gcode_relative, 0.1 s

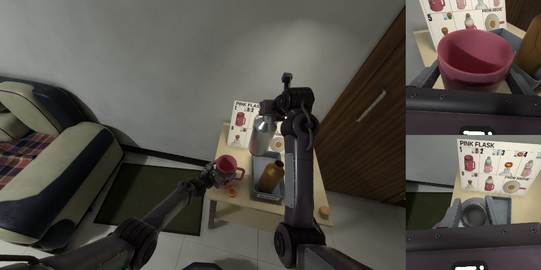R 659 -221 467, 64 2 -76, 4 -100 0, 41. L 599 -87 139, 70 -64 -31, -68 -73 0, 105. Base. Camera 137 3 905, 67 4 -74, 5 -100 0

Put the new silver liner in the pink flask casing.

T1 G91 G1 X-9.9 Y20.8 Z-5.2 A0.0 B0.0 C2.0 S31.3
T2 G91 G1 X0.0 Y0.0 Z0.0 A0.0 B0.0 C0.0 S94.0
